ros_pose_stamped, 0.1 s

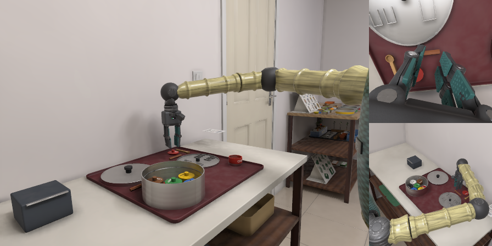R 855 -284 83, -1 0 -100, 66 75 0, 30. Base. Camera 325 672 361, 43 -89 -17, -90 -43 -4
pose: {position: {x: 0.8549, y: -0.2841, z: 0.0828}, orientation: {x: -0.351, y: -0.936, z: 0.001, w: 0.003}}
gripper: {position: 0.0301}
base: {forward: 0.0000, left: 0.0000, turn_left: 0.000}

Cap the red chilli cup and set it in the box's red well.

pose: {position: {x: 0.8778, y: -0.3253, z: 0.0751}, orientation: {x: -0.380, y: -0.925, z: 0.001, w: -0.002}}
